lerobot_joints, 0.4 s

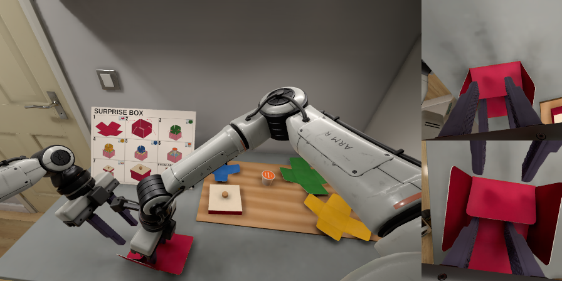R joints 95 19 -117 103 -99 56 -137, 431 -28 15, 12 12 -98, 70 -71 0, 43. L joints 84 16 -97 62 116 -80 85, 492 32 68, -31 -32 -90, 70 -71 1, 43. Torso joints 363. Base. Camera 147 -44 551, 72 -41 -56, -50 -87 0
{"right_j1.pos": 94.6, "right_j2.pos": 19.0, "right_j3.pos": -117.3, "right_j4.pos": 103.3, "right_j5.pos": -99.2, "right_j6.pos": 56.3, "right_j7.pos": -137.3, "right_grip.pos": 33, "left_j1.pos": 84.3, "left_j2.pos": 16.5, "left_j3.pos": -97.3, "left_j4.pos": 61.7, "left_j5.pos": 116.1, "left_j6.pos": -80.2, "left_j7.pos": 85.4, "left_grip.pos": 34, "t1.pos": 362.7, "forward.pos": 0.0, "left.pos": 0.0, "turn_left.pos": 0.0}

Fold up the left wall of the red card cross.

{"right_j1.pos": 99.6, "right_j2.pos": 25.2, "right_j3.pos": -117.6, "right_j4.pos": 113.7, "right_j5.pos": -101.4, "right_j6.pos": 56.2, "right_j7.pos": -133.0, "right_grip.pos": 33, "left_j1.pos": 93.2, "left_j2.pos": 16.2, "left_j3.pos": -103.1, "left_j4.pos": 72.9, "left_j5.pos": 109.9, "left_j6.pos": -77.2, "left_j7.pos": 97.6, "left_grip.pos": 34, "t1.pos": 362.9, "forward.pos": -0.2, "left.pos": 0.0, "turn_left.pos": 0.0}
